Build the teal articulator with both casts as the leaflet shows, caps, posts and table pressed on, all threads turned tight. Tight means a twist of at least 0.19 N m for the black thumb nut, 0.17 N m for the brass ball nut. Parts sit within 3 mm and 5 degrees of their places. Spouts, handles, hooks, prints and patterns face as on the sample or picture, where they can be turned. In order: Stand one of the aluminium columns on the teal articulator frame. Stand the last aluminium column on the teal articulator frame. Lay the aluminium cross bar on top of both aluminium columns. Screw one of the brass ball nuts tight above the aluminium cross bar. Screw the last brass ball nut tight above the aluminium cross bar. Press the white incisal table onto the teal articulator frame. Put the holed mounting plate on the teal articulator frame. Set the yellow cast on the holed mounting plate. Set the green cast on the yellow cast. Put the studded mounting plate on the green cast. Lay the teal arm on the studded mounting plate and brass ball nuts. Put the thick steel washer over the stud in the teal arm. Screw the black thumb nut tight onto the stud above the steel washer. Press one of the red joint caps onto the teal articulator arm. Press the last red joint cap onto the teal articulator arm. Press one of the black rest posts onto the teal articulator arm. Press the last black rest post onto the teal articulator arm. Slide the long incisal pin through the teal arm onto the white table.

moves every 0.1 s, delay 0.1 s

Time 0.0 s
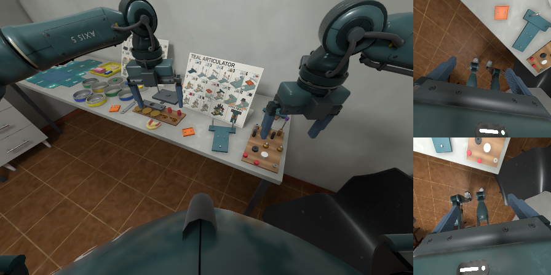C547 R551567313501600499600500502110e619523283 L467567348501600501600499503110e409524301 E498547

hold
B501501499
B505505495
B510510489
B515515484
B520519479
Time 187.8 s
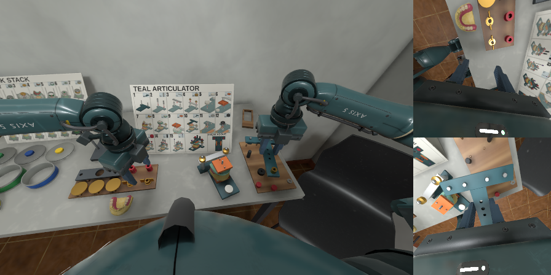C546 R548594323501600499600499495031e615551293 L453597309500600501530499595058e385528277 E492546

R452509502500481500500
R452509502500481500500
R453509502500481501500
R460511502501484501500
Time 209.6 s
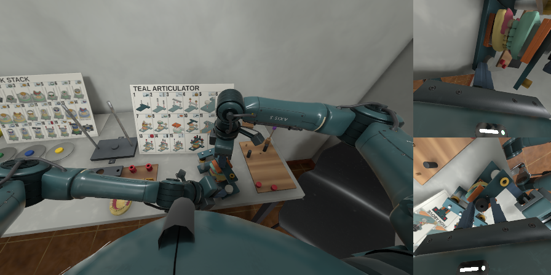C546 R516605323501600499489500401036e589555311 L517627307568566530561425526000e407571287 E492546

R500500500500442500500e503492501
R500500500500442500500
R501500500500442500500
R500500500500442500500
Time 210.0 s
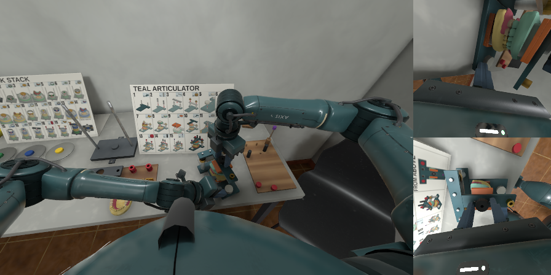C546 R516605323501600500567499426036e589552312 L517627307568566530561425526000e407571286 E492546

R500500500500442500500
R500500500500442500500
R500500501500441500500
R500500500500442500500
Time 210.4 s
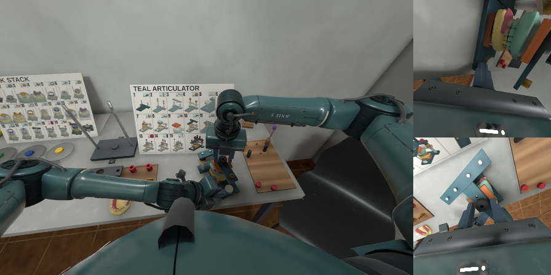C546 R516605323500600500600500500036e589550312 L517627307568566530561425526000e407571286 E492546

R500500500500442500500
R500500500500441500500
R500500500500446500500
R500500500500466500500
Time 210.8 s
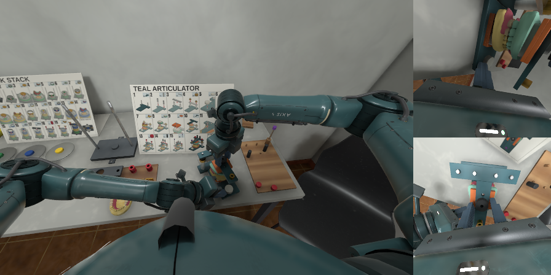C546 R516605323500600500567500574036e590548312 L517627307568566530561425526000e407571286 E492546

R500500500500486500500
hold
R500501500500500500464
hold
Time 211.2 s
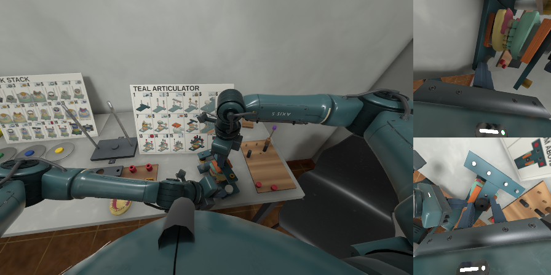C546 R516605323500600500541500591036e590548312 L517627307568566530561425526000e407571286 E492546

hold
hold
R500500500500504500500
R500500500500524500500
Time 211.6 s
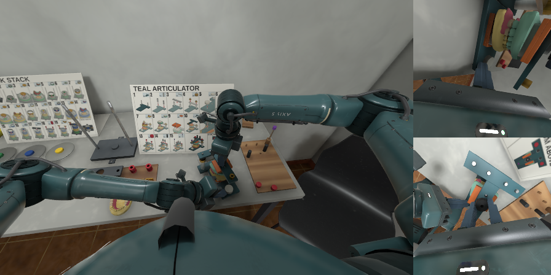C546 R516605323500600500541500591025e590548312 L517627307568566530561425526000e407571286 E492546

R500500500500545500500e500500500
R500500500500556500500
R500500501500558500500
R500500501500558500500
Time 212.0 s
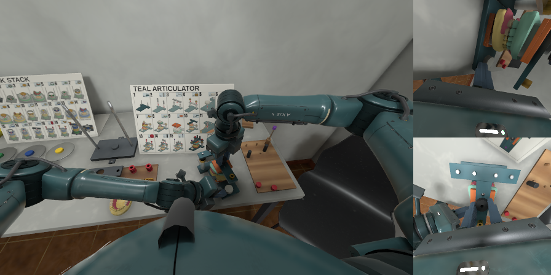C546 R516605323500600500582500558025e590548312 L517627307568566530561425526000e407571286 E492546

R500500500500558500500
R500500500500558500500
R500500500500558500500
R500500500500558500500
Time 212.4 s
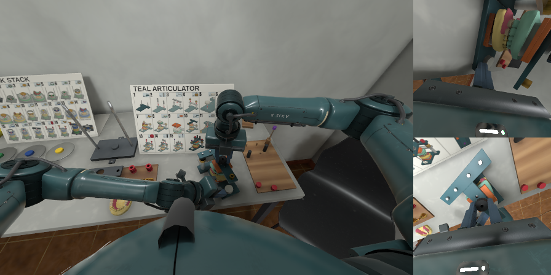C546 R515605323501600500598499478025e589551312 L517627307568566530561425526000e407571286 E492546

R501500500500559501500
R501500500500558501500
R500500500500557500500e500502500
R500500500500558500500
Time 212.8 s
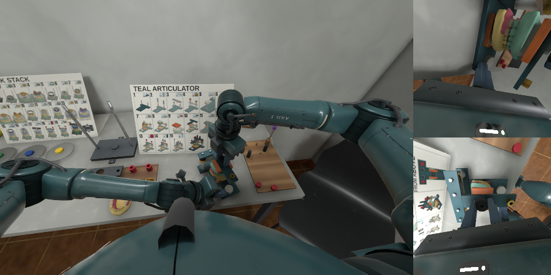C546 R516605323500600500550500413025e590553311 L517627307568566530561425526000e407571286 E492546

R500500500500559500500
R500500500500559500500
R500500500500558500500
R500500501500558500500
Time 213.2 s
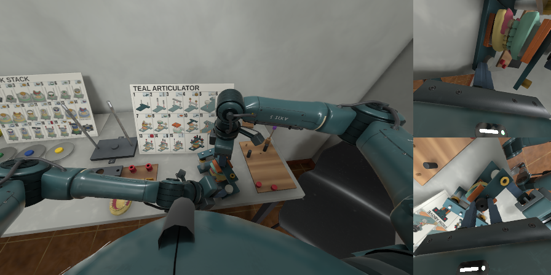C546 R516605323501600499468500405025e589555311 L517627307568566530561425526000e407571287 E492546

R500500500500557500500
R500500500500558500500
R500500500500558500500
R500500500500559500500
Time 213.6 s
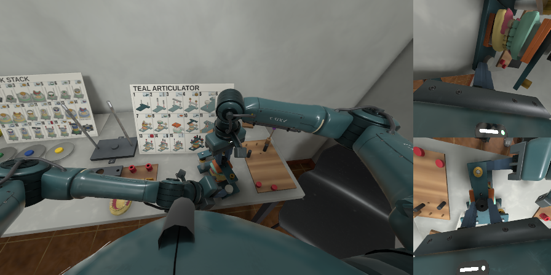C546 R516605323501600499409500459025e589558310 L517627307568566530561425526000e407571287 E492546

R500500500500558500500
R500499500500558500500
R500499500500558500500
R500499500500558500500
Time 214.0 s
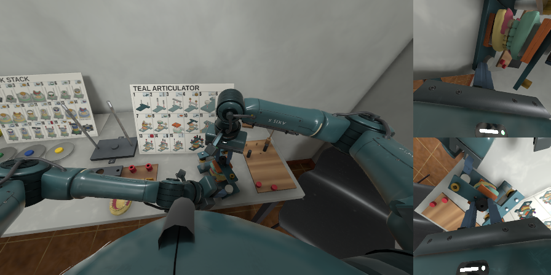C546 R516605323500600499409501541025e588561309 L517627307568566530561425526000e407571287 E492546

R500499500500558500500
R500500500500558500500e498506498
R500499500500554500500
R500499500500535500500
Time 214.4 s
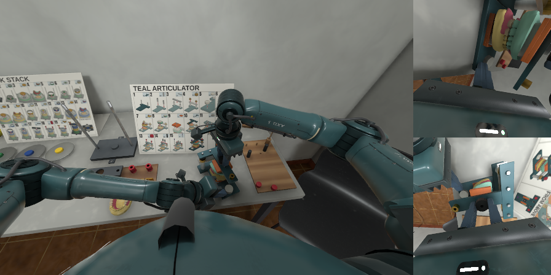C546 R516605323500600499469501595025e588564308 L517627307568566530561425526000e407571286 E492546

hold
R500499500500502500500
hold
R500499500500500500510
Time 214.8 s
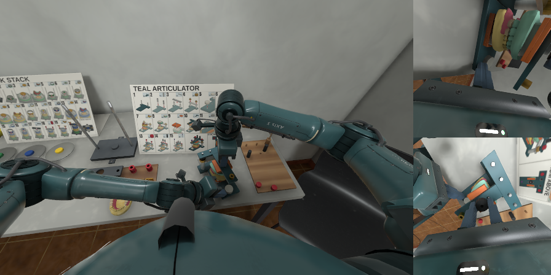C546 R516605323500600499500501600025e587566308 L517627307568566530561425526000e407571286 E492546

hold
hold
hold
R500501500500496500500
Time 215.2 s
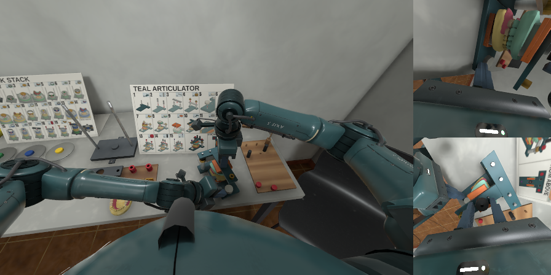C546 R516605323500600500500500600035e587566308 L517627307568566530561425526000e407571286 E492546

R500501500500477500500
R500500500500456500500
R500500501500445500500
R501500501500443500500
